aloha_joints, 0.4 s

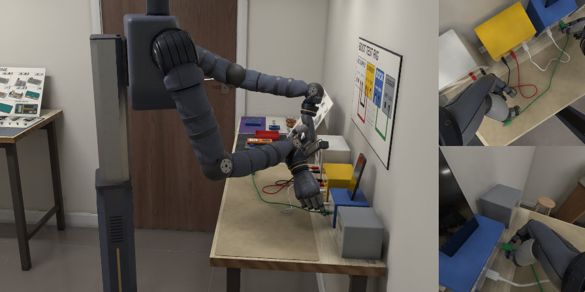R joints 16 7 -28 81 -31 -100 138, 518 -250 44, 43 -13 -90, -30 -95 0, 3, tips 14 34 124, 16 58 126, 6 45 62, -11 43 56, -22 42 51. L joints 62 11 -66 48 76 -93 19, 531 69 151, -79 2 -61, -57 31 76, 10, tips 15 -29 124, 16 -65 126, 7 -43 74, -10 -40 66, -21 -39 60. Torso joints 837. Base. Camera -111 -1486 685, 22 93 -30, 97 -23 1
[1.081, 0.183, -1.160, 0.839, 1.319, -1.615, 0.329, 0.11, 0.015, -0.029, 0.124, 0.016, -0.065, 0.126, 0.007, -0.043, 0.074, -0.010, -0.040, 0.066, -0.021, -0.039, 0.060, 0.271, 0.119, -0.496, 1.410, -0.534, -1.753, 2.414, 0.03, 0.014, 0.034, 0.124, 0.016, 0.058, 0.126, 0.006, 0.045, 0.062, -0.011, 0.043, 0.056, -0.022, 0.042, 0.051, 0.837, 0.000, 0.000, 0.000]

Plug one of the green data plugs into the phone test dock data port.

[1.085, 0.174, -1.161, 0.818, 1.320, -1.614, 0.320, 0.11, 0.015, -0.028, 0.125, 0.016, -0.065, 0.126, 0.006, -0.043, 0.074, -0.010, -0.040, 0.065, -0.021, -0.040, 0.059, 0.314, 0.121, -0.501, 1.357, -0.510, -1.736, 2.420, 0.00, 0.020, 0.064, 0.111, 0.022, 0.028, 0.110, 0.006, 0.044, 0.063, -0.011, 0.043, 0.056, -0.022, 0.042, 0.051, 0.837, 0.000, 0.000, 0.000]
